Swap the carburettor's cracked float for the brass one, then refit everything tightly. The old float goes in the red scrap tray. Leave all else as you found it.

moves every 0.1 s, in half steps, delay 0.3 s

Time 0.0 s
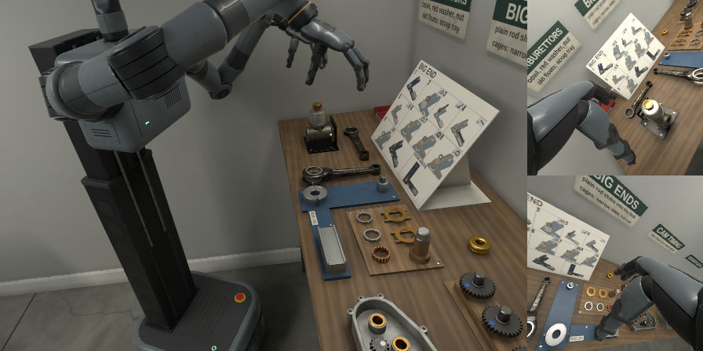C533 R534564449500600500593500462096t517487622i529606624m506607625r482607621e453529391 L528587564501600500407501537096t517513622i529394623m506393625r482393621e446604587

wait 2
Rr501490501
Rr504458495
Rr505437468
Rr504448448
Rr501475453
hold
Rr500500492
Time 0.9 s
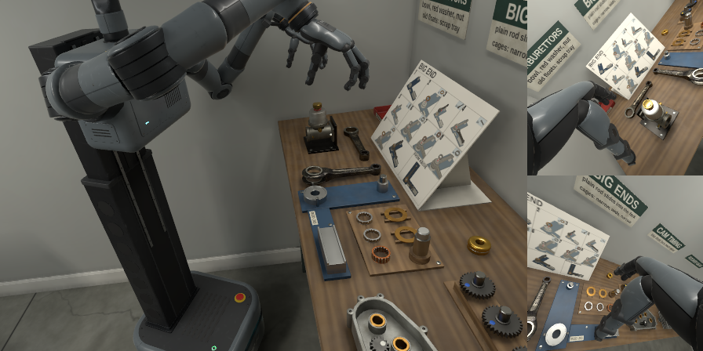C533 R534564449500600500593500462096t517487622i529606624m506607625r486565615e453529391 L528587564501600500407501537096t517513622i529394623m506393625r482393621e446604587

hold
R491502499500526500500t500506502i499494501m500494500 L497506493499504503500e493496505
R477508501500566500500t500511502i499489501m500488500 L490516480494510507500e482490514
R465510503500590500500t500512502i499489501m500488500e522470556 L481528469488518509500e469486521
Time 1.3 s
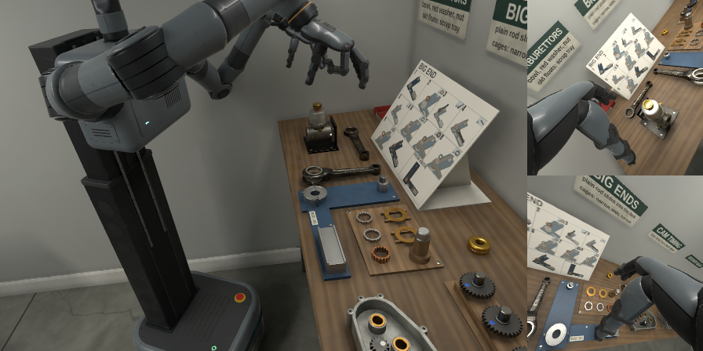C533 R534564449500600500593500462096t517487622i529606624m506607625r487540568e453529391 L528587564501600500407501537096t517513622i529394623m506393625r482393621e446604587

R460512503498598501500t500512500i499488500m500488500e516448569 L475538458485524512500e466488518
R460512501498602501500t500510500i499488500m500488500e509434578 L468542452482528514500e475502503
R458510497497602499500t500509500i499489500m500488500e503436580 L465540449480528514500
R457510495498600501500t500511500i499489500m500488500e500448577 L465536449480528514500e481508495
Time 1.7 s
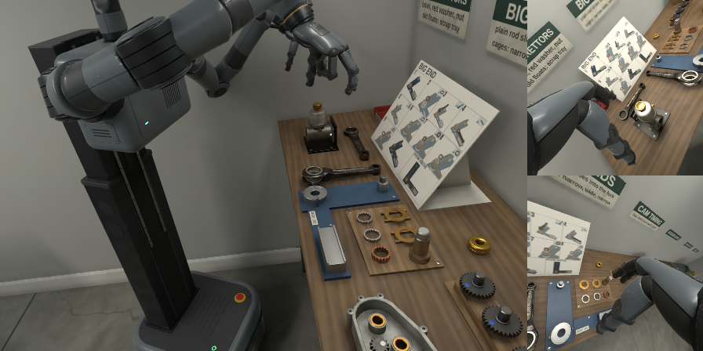C533 R529566449500600501571501430083t517497624i528596625m506597625r487540567e456526398 L526590560497600496410499544096t517513622i529394623m506393625r482393621e442602590

R459510494498602501500t500510500i500496500m500495500e499460574 L461534449480528514500e476496505
R460512496498602501500t500508500i500495500m500495500e497472563 L457534450480528514500e477504501
R459510499500600500500t500503499i500496499m500496499r500500499e494476552 L454532454480526514500
R459510499500600500500t501517497i499488498m500488497r500500497e495484532 L452530454477526513500
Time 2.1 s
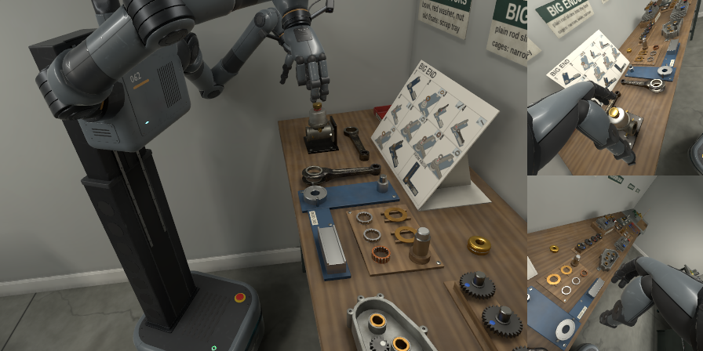C533 R520568450500600501505501400057t517509624i527582625m506582625r487540567e457513413 L518599549484598485422497562096t517513622i529394623m506393625r482393621e437603590

R459512499500602500500t500501500i500499500m500498500r500500499e503502501 L450528453475526514500
R459512499500600500500t500511499i500495500m500495500r500500499e504512471 L448526454476524516500
R458514497500602500500t499493501i500505501m500505502r500500502e496510450 L445528457476522516500e467502498
R458514497500600500500e485502439 L440528461474520516500e459494505
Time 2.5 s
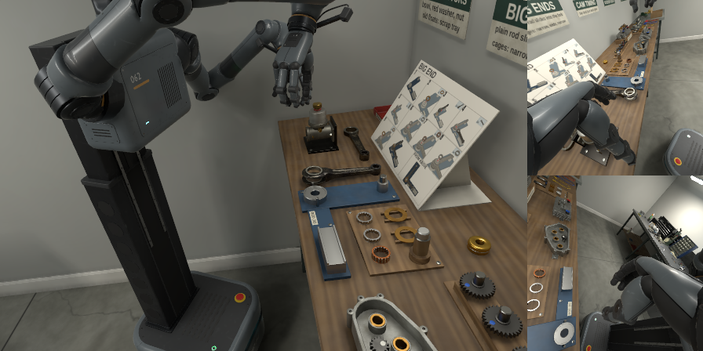C533 R512571450500600500436500423040t517519623i526575624m506575624r487540566e456508424 L508606539470592475436500577096t517513622i529394623m506393625r482393621e432606588

R457512500502602499500e477498423 L433530466475518518500
R455512500502602499500 L430538469474514521500
R457512500502602499500 L424548471477510524500
R457512500502600499500 L426560480482504526500
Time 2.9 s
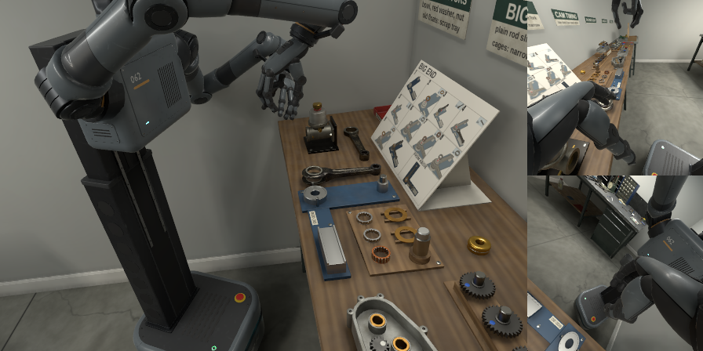C533 R503574450501600499401500487038t517520623i526575625m506575625r487540567e455510415 L496612529455582466450508586096t517513622i529394623m506393625r482393621e426607586

R457512500502600499500e423476425 L431570493491496527500
R460510501502602499500e415474430 L435582504502490527500
R467508502502602499500e413486431 L441586514512486525500
R479504502502576499500e433502443 L445588519517486521500
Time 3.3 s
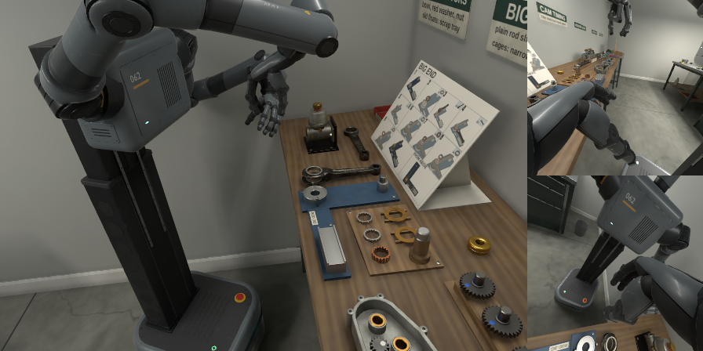C533 R495576450501600499418501557042t516517624i526576625m506577625r487540567e445507398 L480621523439567457455515588096t517513622i529394623m506393625r482393621e413608582

R492502501502534499500 L449588524521488520500
L453588527524488518500e461484489
R505500502 L455588533525490516500e463490482
L453586533527490513500e468488484
